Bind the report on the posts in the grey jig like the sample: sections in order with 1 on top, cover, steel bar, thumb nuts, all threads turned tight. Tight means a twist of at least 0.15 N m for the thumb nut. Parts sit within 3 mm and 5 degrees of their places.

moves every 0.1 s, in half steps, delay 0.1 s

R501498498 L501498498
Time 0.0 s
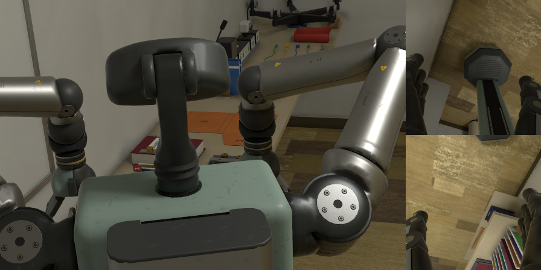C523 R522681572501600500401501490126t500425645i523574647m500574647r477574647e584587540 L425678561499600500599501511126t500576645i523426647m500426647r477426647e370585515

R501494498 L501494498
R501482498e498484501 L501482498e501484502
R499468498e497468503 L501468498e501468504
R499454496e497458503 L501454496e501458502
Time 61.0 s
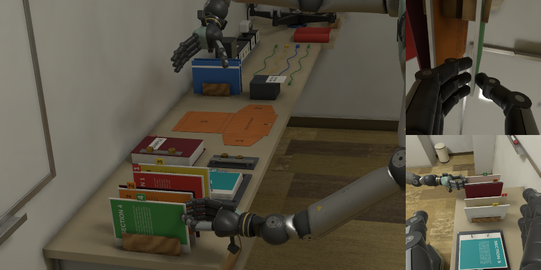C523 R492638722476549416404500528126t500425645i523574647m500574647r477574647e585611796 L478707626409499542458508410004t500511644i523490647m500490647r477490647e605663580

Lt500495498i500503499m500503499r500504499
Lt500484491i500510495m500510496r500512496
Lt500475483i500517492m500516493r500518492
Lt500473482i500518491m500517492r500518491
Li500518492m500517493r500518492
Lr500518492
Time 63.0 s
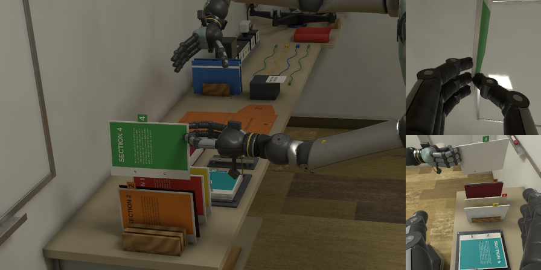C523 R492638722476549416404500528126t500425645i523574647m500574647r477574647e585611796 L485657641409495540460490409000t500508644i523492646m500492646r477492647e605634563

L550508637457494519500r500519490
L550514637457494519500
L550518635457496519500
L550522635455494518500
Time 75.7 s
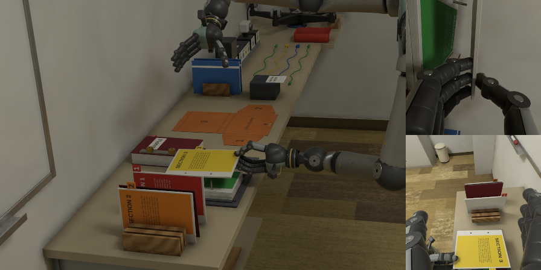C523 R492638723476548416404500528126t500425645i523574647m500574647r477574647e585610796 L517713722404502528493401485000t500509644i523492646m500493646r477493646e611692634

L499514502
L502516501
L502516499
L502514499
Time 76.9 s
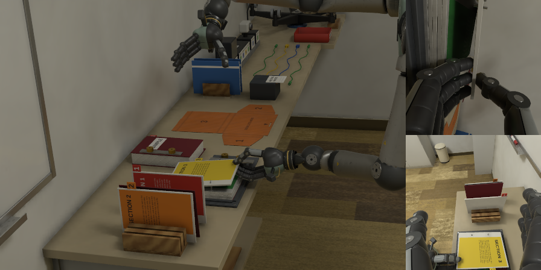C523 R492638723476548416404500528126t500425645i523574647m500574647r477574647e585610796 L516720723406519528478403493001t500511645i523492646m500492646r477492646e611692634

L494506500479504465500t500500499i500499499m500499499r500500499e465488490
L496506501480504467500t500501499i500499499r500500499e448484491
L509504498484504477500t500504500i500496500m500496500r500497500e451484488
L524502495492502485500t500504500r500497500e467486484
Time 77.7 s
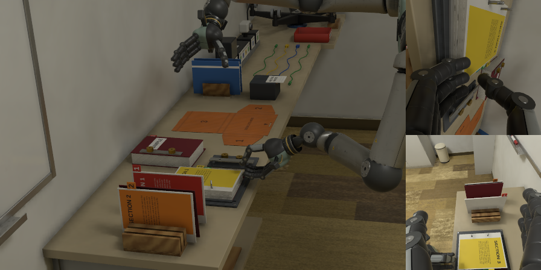C523 R492638723476548416404500528126t500425645i523574647m500574647r477574647e585610796 L524719720418549529451413505010t500515644i523487646m500487646r477487646e602688626

L497476426537492496500t500501501i500499501r500499501
L471482406545490494500m500499501
L461486397549490496500
L460486395549492496500
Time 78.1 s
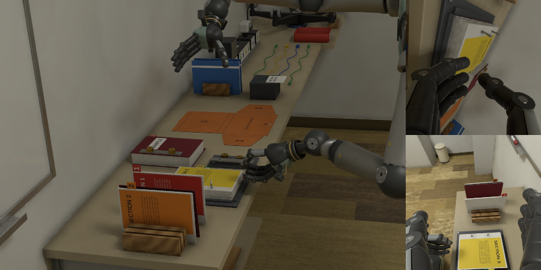C523 R492638723476548416404500528126t500425645i523574647m500574647r477574647e585610796 L521714703417542537448417477012t500516645i523486647m500486646r477486646e606683607

L461486397549492496500
L459486396549490496500
L461488397549490496500
L461488399549490496500t500499500i500501500m500501500r500501500
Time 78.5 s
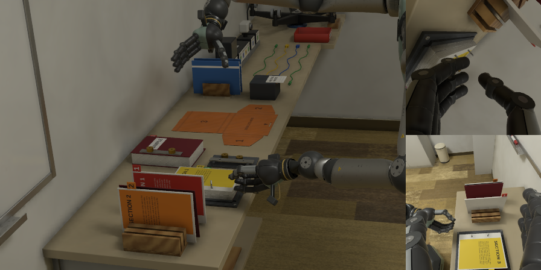C523 R492638722476549416404500528126t500425645i523574647m500574647r477574647e585610796 L513712684416531544448431450012t500516645i523486647m500486647r477486646e608670586

L459488398549490496500
L460488401547490495500
L461488399549490496500t500499500
L463488404549490496500
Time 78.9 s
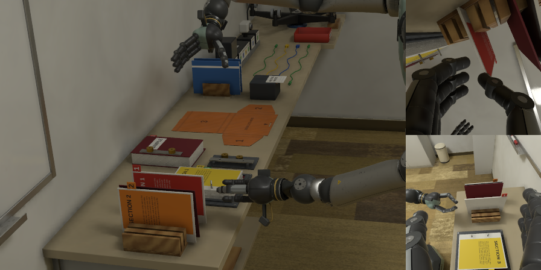C523 R492638722476549416404500528126t500425645i523574647m500574647r477574647e585610796 L503709659413516547451460423011t500515645i523487647m500487647r477487646e610661577

L463490406547490495500e504496495
L463490412545490494500t500499500i500501500m500501500r500501500
L463492433538490497500
L468498461530492498500
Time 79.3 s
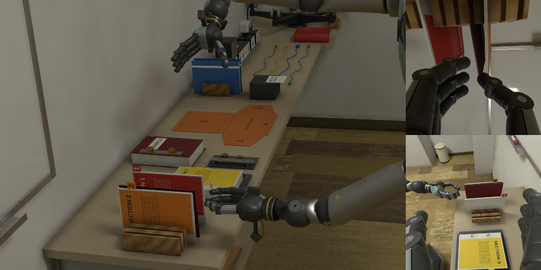C523 R492638722476549416404500528126t500425645i523574647m500574647r477574647e585610796 L494707639411503545455491411010t500515645i523487647m500487647r477487646e612659575

L480500484517496499500
L495498496
hold
hold
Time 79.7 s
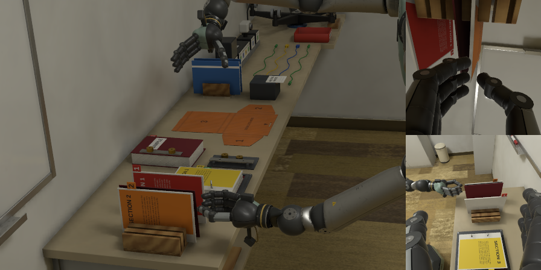C523 R492638722476549416404500528126t500425645i523574647m500574647r477574647e585610796 L490707635410500543457501410009t500514645i523488647m500487647r477487646e612662577

hold
hold
L501496502
hold
hold
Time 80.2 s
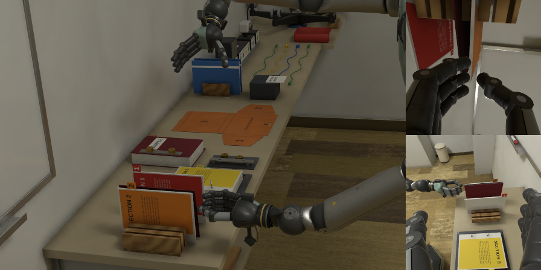C523 R492638722476549416404500528126t500425645i523574647m500574647r477574647e585610796 L490707635410500543457501410009t500514645i523488647m500487647r477488646e612662577

hold
L497500510505500512500
L491500516508500521500
L486502519508500523500
L485500516507500519500
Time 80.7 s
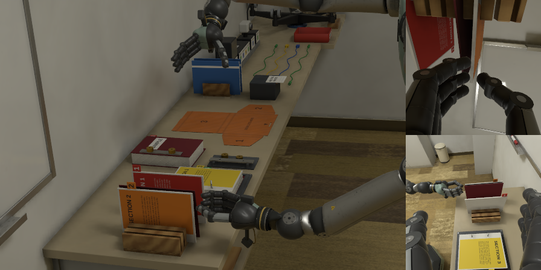C523 R492638722476549416404500528126t500425645i523574647m500574647r477574647e585610796 L489707637410491542457500410009t500514645i523488647m500487647r477488646e612667582

L486498513
L485496508
L486496506497500495500
L488496507496500486500
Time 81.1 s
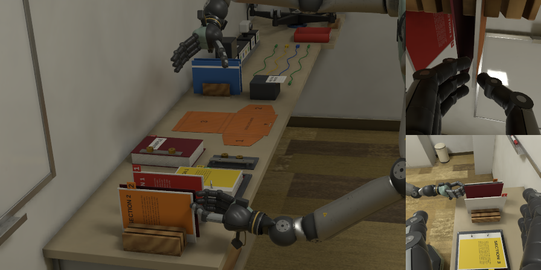C523 R492638722476549416404500528126t500425645i523574647m500574647r477574647e585610796 L485707639411483542458500409009t500514645i523488647m500487647r477488646e609673589

L491492504494500479500
L495494503493500475500
L499496504494500484500
hold
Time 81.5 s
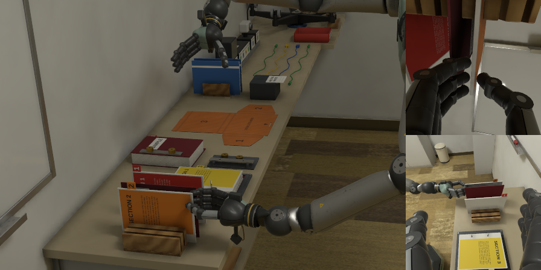C523 R492638722476549416404500528126t500425645i523574647m500574647r477574647e585610796 L482707640410497543457502410009t500514645i523488647m500487647r477488646e607667583

hold
L502496501500500500500t500498500i500502500m500502500r500501500
Lt500495500i500505500m500505500r500504500
Lt500495500i500505500m500505500
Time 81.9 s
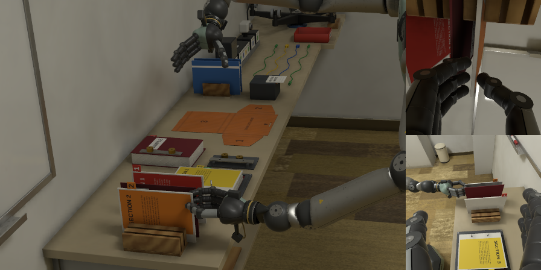C523 R492638722476549416404500528126t500425645i523574647m500574647r477574647e585610796 L482707640410500543457502410007t500513645i523488647m500488647r477488646e607666582

Lt500495500i500506500m500506500r500504500
Lt500499500i500501500m500501500r500504501
Lt500500499r500505500
Lt500487494i500507497m500507497r500505498
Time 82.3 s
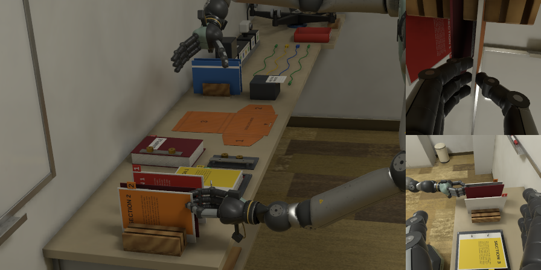C523 R492638722476549416404500528126t500425645i523574647m500574647r477574647e585610796 L482707640410500543457502410002t500512646i523491648m500491648r477491647e607666582

Lt500476487i500514494m500513494r500510494
Lt500468480i500518491m500518491r500514492
L502492501i500518491r500515492
L504466501
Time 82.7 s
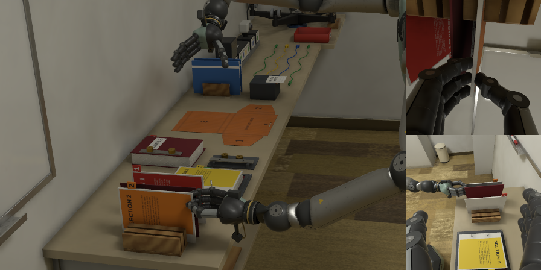C523 R492638722476549416404500528126t500425645i523574647m500574647r477574647e585610796 L482707640410500543457502410000t500509644i523493647m500493647r477492646e607666582

L504432501
L502400499501500504500
L504384499
L504376499503500505500
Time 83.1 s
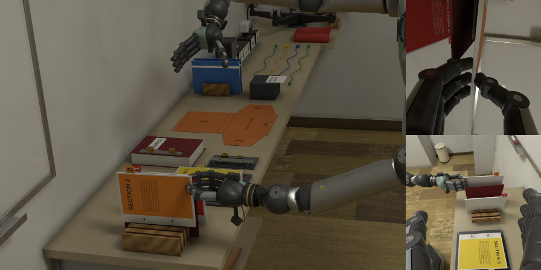C523 R492638722476549416404500528126t500425645i523574647m500574647r477574647e585610796 L483691640410499543457502410000t500509644i523493646m500493647r477492646e607659576

L504376501502500507500
L505376504e487428465
L509384513498500506500e486430471
L523418548484498512500e488476492
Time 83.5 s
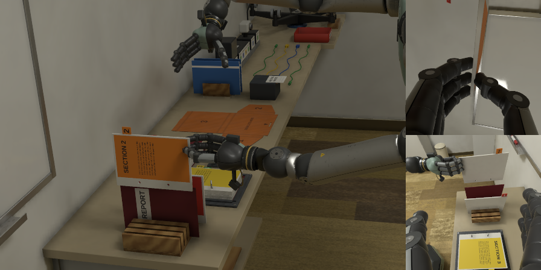C523 R492638722476549416404500528126t500425645i523574647m500574647r477574647e585610796 L484665641410496543457501410000t500509644i523493646m500493647r477492646e606644567

L540458591468494518500
L549484618457494519500
L553502632455494520500
L553518632454494522500
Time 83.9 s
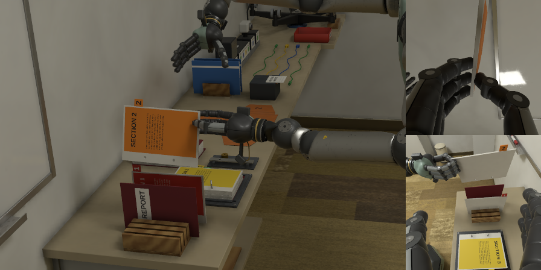C523 R492638722476549416404500528126t500425645i523574647m500574647r477574647e585611796 L492657660408496540462474411000t500509644i523493646m500493647r477492646e604647569

L555530633450494521500t500471482i500517492r500516491
L553548626448494520500
L550566615449494518500
L549584604449496516500
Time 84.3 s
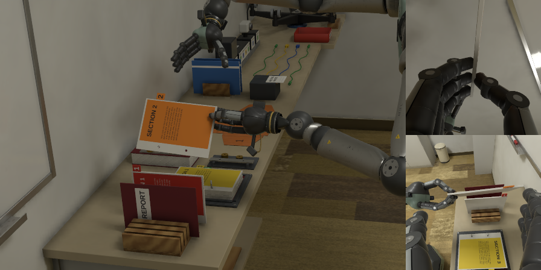C523 R492638722476549416404500528126t500425645i523574647m500574647r477574647e585611796 L502666687407497536473440425000t500509644i523493646m500493646r477492646e604672590

L545592594450496515500
L543598590450494515500
L543602588449494516500e513538598
L541604581451494517500
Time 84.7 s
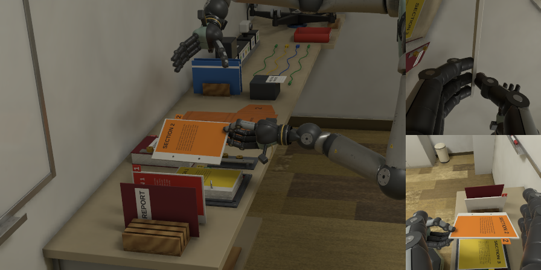C523 R492638722476549416404500528126t500425645i523574647m500574647r477574647e585611796 L511687707405500533484414451000t500509645i523493646m500493646r477493645e608686612

L535604573452496515500
L526588553461496512500
L515562527472496509500
L507534510486498504500r500514493
